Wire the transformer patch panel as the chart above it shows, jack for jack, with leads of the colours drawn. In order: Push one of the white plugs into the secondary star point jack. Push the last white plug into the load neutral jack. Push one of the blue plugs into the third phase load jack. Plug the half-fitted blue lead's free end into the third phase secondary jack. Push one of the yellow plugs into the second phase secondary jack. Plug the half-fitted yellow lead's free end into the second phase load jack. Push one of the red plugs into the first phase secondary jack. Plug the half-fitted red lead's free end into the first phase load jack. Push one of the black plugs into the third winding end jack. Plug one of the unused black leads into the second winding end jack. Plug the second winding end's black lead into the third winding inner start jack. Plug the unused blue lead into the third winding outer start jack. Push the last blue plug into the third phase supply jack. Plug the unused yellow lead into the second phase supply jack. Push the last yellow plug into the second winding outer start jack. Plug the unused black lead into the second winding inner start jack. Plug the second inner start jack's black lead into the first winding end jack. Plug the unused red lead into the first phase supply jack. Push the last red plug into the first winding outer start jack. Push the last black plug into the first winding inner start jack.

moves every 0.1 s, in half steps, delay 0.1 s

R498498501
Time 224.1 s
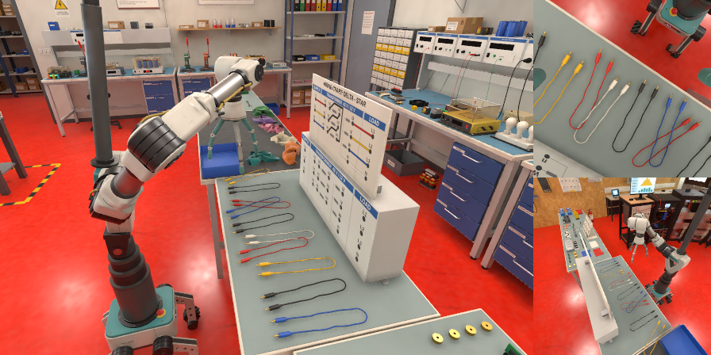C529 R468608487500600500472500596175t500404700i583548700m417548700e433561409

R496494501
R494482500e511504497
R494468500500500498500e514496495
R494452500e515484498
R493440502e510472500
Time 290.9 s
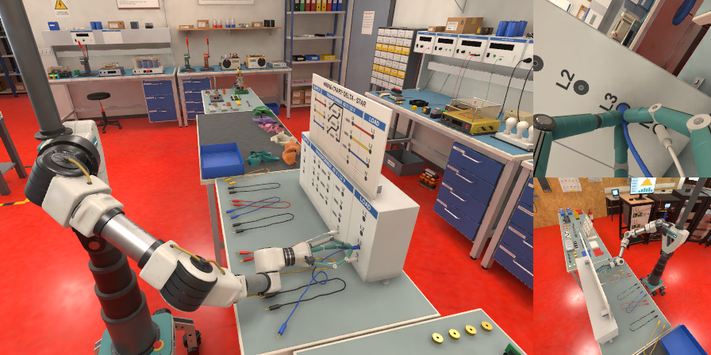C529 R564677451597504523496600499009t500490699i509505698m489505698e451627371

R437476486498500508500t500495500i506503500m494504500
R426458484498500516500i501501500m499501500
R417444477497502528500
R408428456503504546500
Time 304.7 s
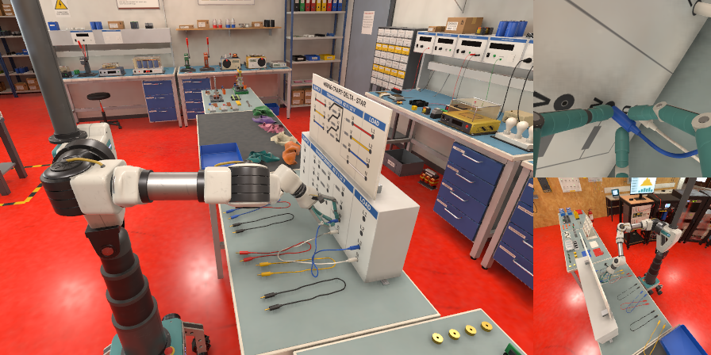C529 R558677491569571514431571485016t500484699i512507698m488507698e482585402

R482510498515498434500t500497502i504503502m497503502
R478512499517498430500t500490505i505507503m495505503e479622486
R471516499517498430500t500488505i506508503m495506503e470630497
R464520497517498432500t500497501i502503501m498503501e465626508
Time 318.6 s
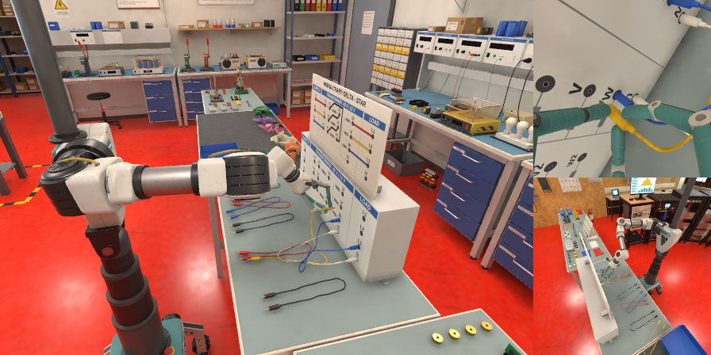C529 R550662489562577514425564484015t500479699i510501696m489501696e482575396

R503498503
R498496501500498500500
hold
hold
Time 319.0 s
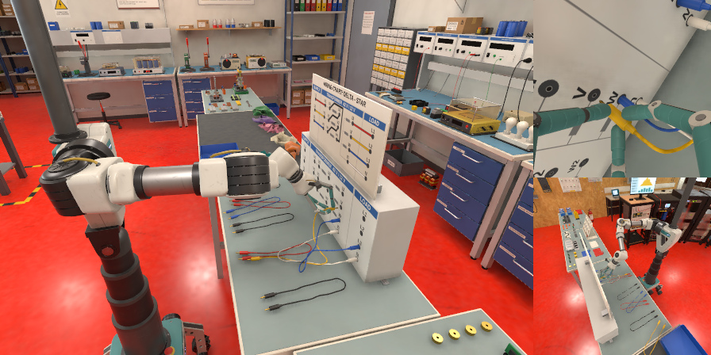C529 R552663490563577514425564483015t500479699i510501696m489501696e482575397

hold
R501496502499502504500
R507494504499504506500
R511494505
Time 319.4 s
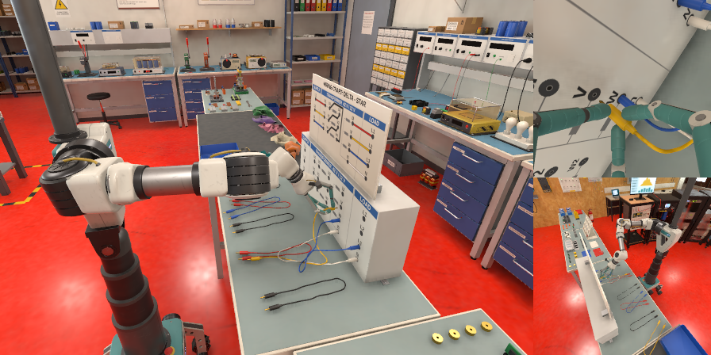C529 R552663490562577514425564483015t500479699i510501696m489501696e482575397

R513496505499502504500
R514496503
R513496505
R513496505
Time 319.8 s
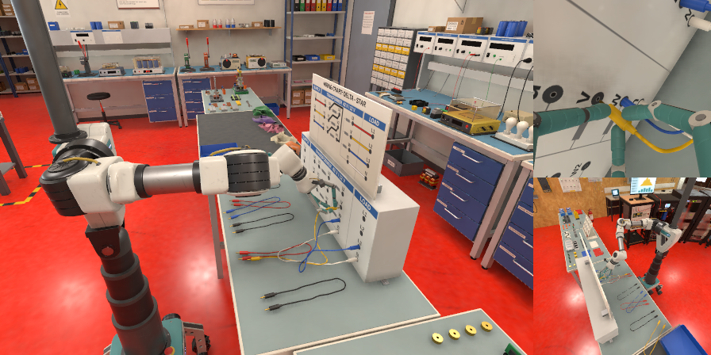C529 R554662490560579513423562484015t500479699i510501696m489501696e482575399

R513496505e501496513
R515496506e501500513
R517494504e501498513
R514496503e502504509
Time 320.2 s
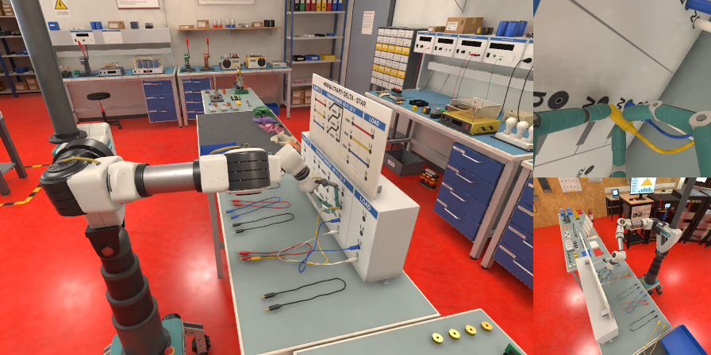C529 R557662491560579513423561484015t500480699i510502696m490502696e482574401

hold
hold
hold
hold
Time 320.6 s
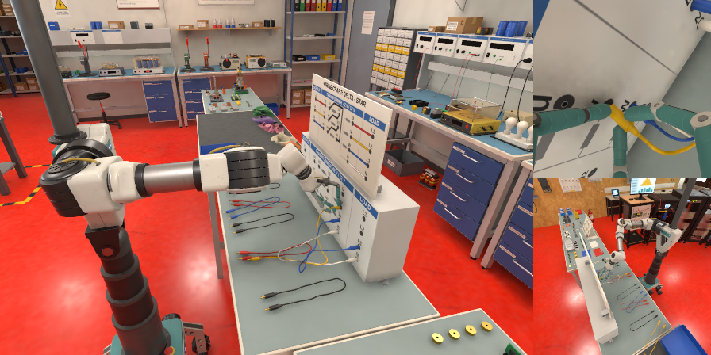C529 R558662491560579513423561484015t500480699i510503696m490503696e482574401

R500502498502500482500i504505503m496505503
R499504498507500465500t500508498i494499500m506499500
R495510497511500447500t500520493i479489492m521489492
R488510499514498437500t500529488i465480481m536480481
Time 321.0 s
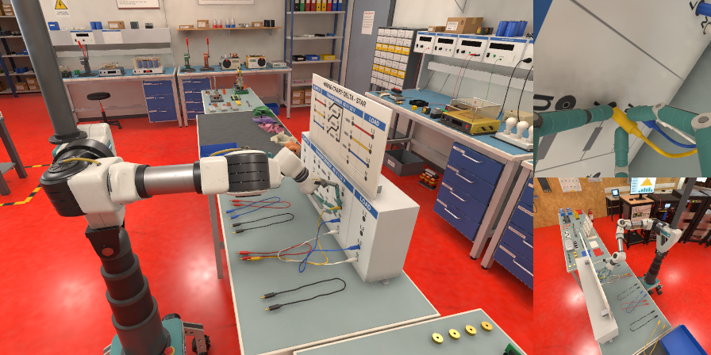C529 R559662491568572514430569485013t500486698i510505698m488505698e482576400

R484512500515498432500t500493503i505504502m497504501
R476516498515498430500t500485507i507509503m495508503e492622482
R467518498517498430500t500483507i508510503m494509503e485636484
R458520496517498432500t500496502i505507502m496506502e478646490
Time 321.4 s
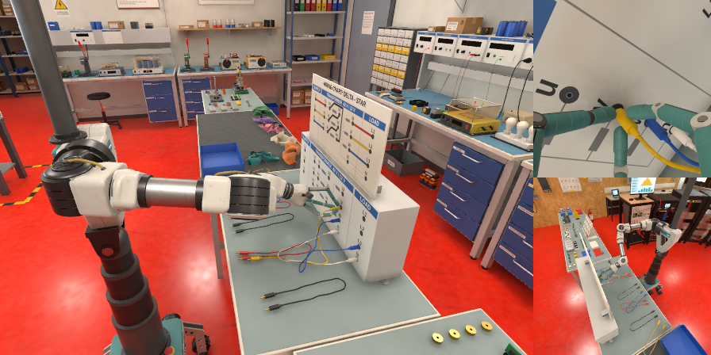C529 R558662491589542519459591490019t500483700i514508699m486508699e482589397

R458516496516498438500t500502499i500500501m500501500e475622502
R462514497513498448500i498498500m501498500
R471508499509498463500i498497499m502498499
hold
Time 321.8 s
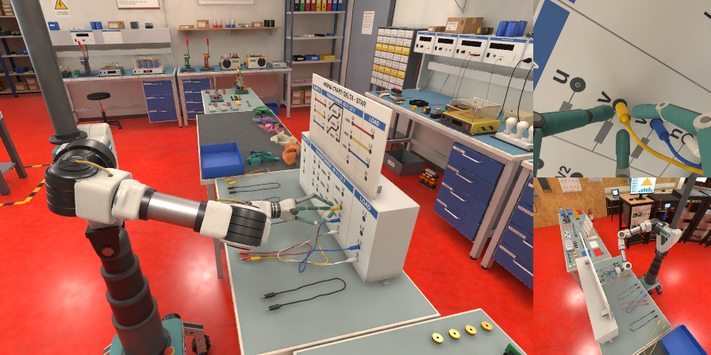C529 R553663490597509522491600498022t500484699i515509700m485509700e479609397

hold
R496498501
hold
hold
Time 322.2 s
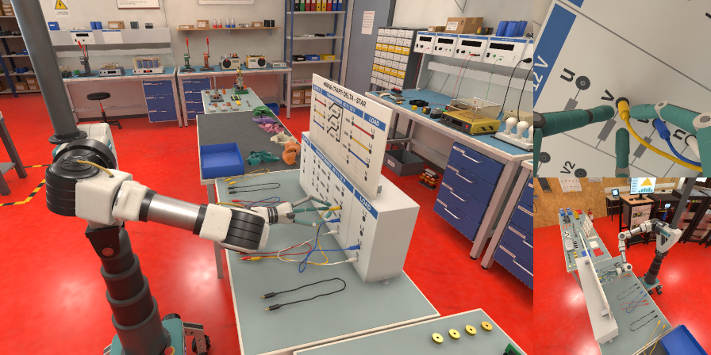C529 R552663490597503522497600499020t500484699i514508699m486508699e478613398

Rt500505500i496498500m504497500
R498500500
R500500500t500505500i496498500m504497500
Rt500505500i496498500m504498500
R504496501t500505500i496498500m504498500
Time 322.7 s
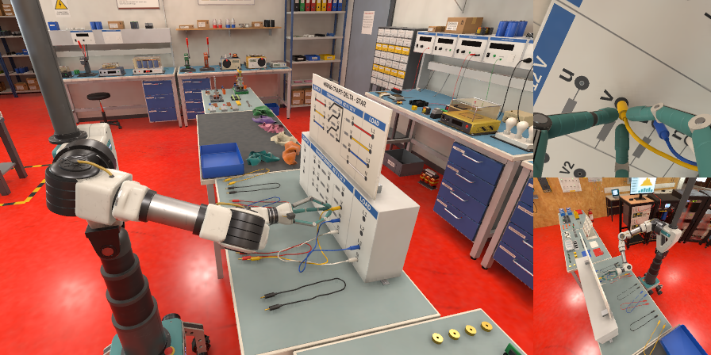C529 R552663490597503522497600499009t500490699i510506699m491505699e478613398

R507492504t500505500i496497500m504498500
R512490503t500505500i500500499m501500500
R517492504t500502500i497498499m503498499
R520494503t500505498i490495497m509495497
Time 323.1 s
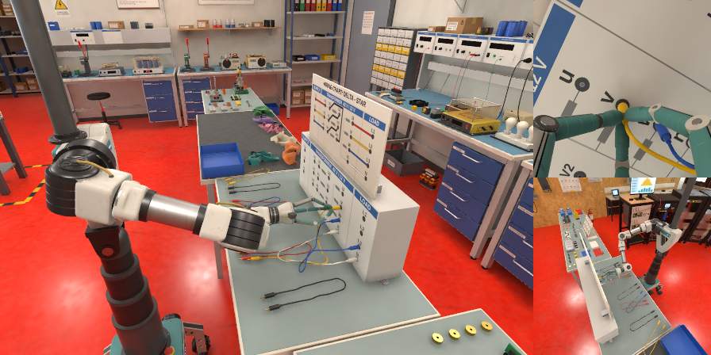C529 R553662490597503522497600499004t500495700i509505700m492505700e478613398

R522496503t500506497i487493496m512493496
R526496502i489494496m511494496
R530496503i488494496m512494496
R524496502t500508497i486494495m513494495
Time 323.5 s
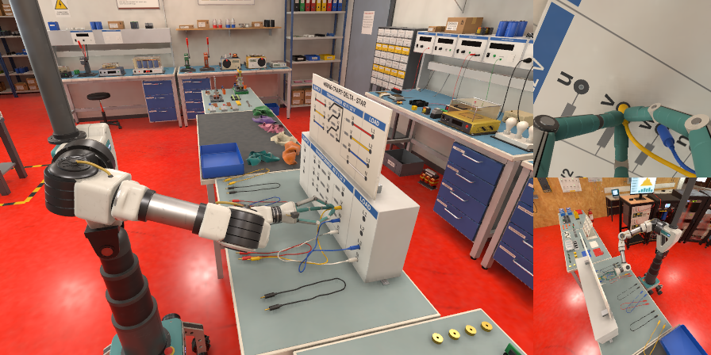C529 R555662491597504523496600499002t500496699i509503699m492503699e478612398

Rt500506498i489495496m511495496
hold
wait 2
R513496499t500503499i494497499m505497499
R503496497t500500501i500500501m500500501
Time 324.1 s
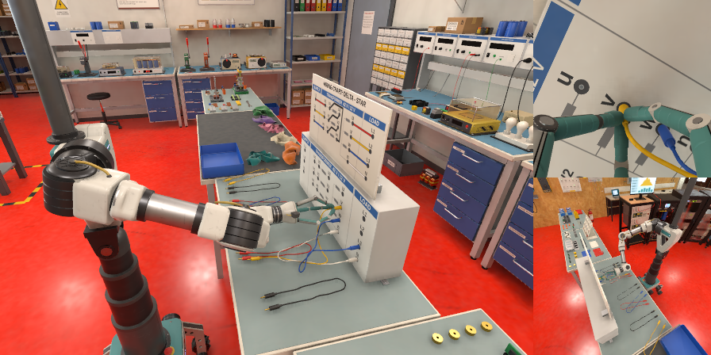C529 R555662491597504523496600499002t500496699i509504699m492503699e478612398

R489494493500502500500t500499500i501500500m499500500
R475492492500502502500t500498500i502501500m499501500
R458486487499500504500t500498500i503501500m499501500e503488478
R439478487498500508500t500497500i503502500m499501499e505480472
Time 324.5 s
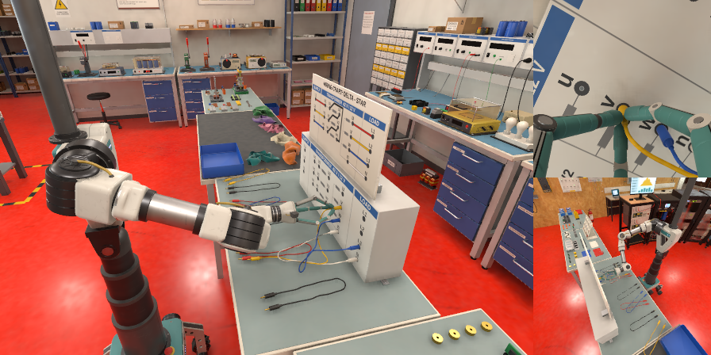C529 R554662490597505522495600499007t500494699i510504699m489504700e478612397

R426462484496500516500t500490500i507505500m494505499e508466461
R419450484495500528500t500485500i510507500m489507500e510454453
R423440477495504554500i507505500m492505500e510430435
R429440472496506581500t500494500e507416421
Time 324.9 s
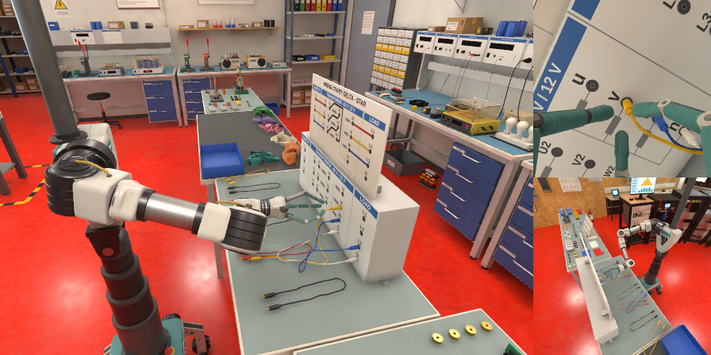C529 R543657487596516522485599497029t500480699i519510699m481510699e479608391

R441448471498508598500m499501500e503414429
R453464474501510605500
R463480474502518608500
R471490474503528610500
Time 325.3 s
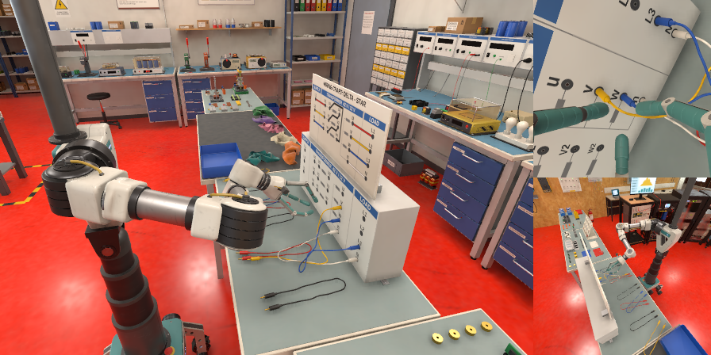C529 R533653481576562517437577499034t500477699i521511699m480512699e480594380

R473496477508544607500
R474502479515562598500
R474506479516582586500
R477512478512596575500
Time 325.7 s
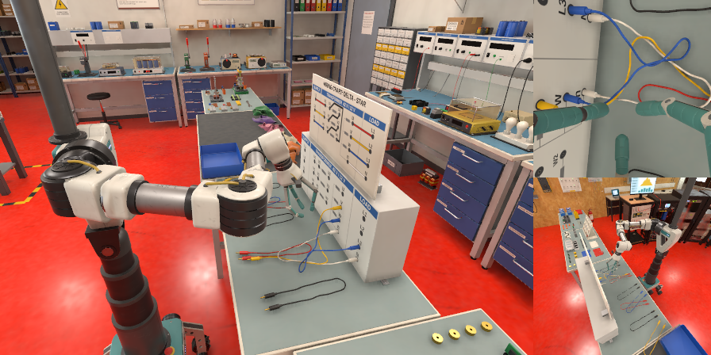C529 R527655476533594508408530524034t500477699i521511699m480512699e481585381

R476514480507606564500e505504536
R480516481499610555500e503504536
R482514481492614548500
R482514481485616542500
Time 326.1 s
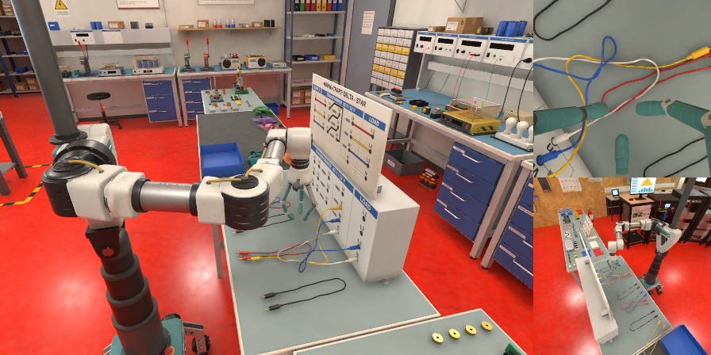C529 R522658472500600502433498574034t500477699i521511699m480512699e482586387

R482516481479616536500
R484516482474616531500e502506533
R484518482468616527500e502504533
R484518482463616526500e500504533
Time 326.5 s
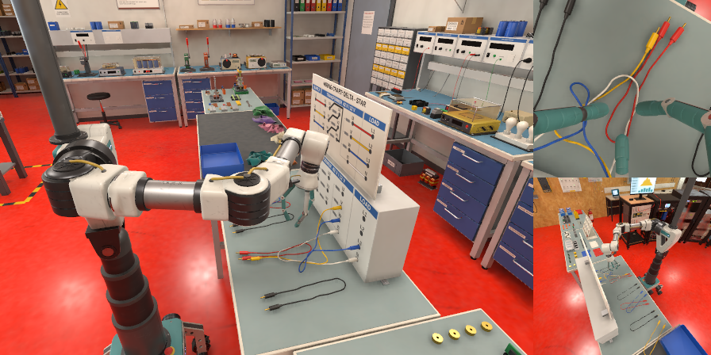C529 R518660469479598498492500600034t500477699i521511699m480512699e482587393

R484516484457616522500e500506535
R484516484454614519500e500506535
R484516484451612517500e499506531
R483516485449608514500e499506531
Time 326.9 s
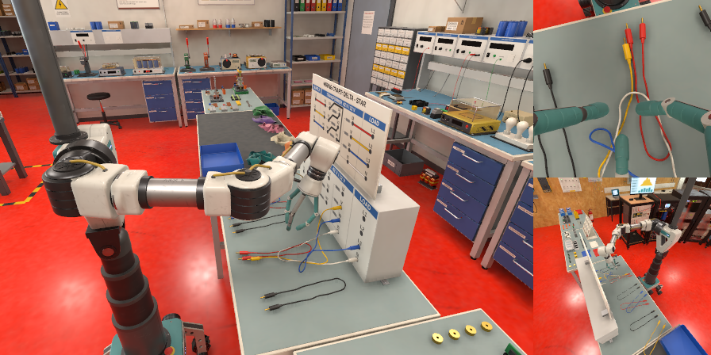C529 R515663465464593495552525581034t500477699i521511699m480512699e482587398

R483516485451598513500e500506527
R486512488454586509500
R488508491463568507500
R491504494472550505500
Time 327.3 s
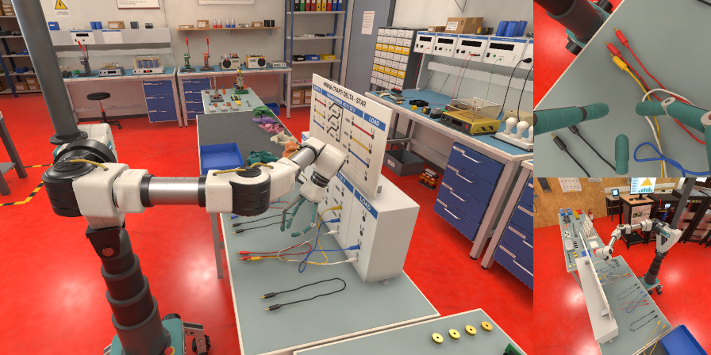C529 R512666463453588493582546534034t500477699i521511699m480512699e482588402

R493502496483532504500
hold
R496500499496506499500
hold
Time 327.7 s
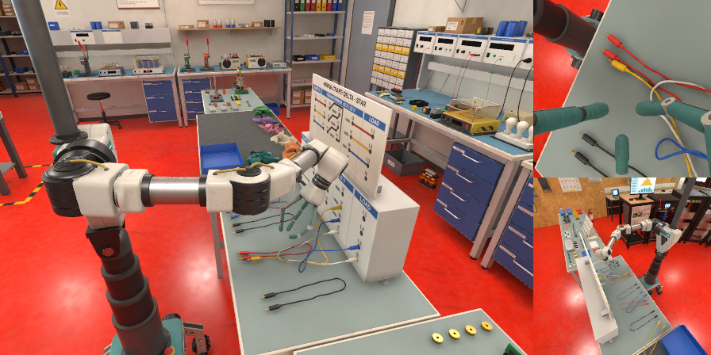C529 R512666462450586493585550513034t500477699i521511699m480512699e482589403

hold
hold
R480512505500498502500t500502500i498499500m502499500
R460530511499496506500t500504499i493497498m506497498
R440550516498496510500t500519494i475486491m525486491
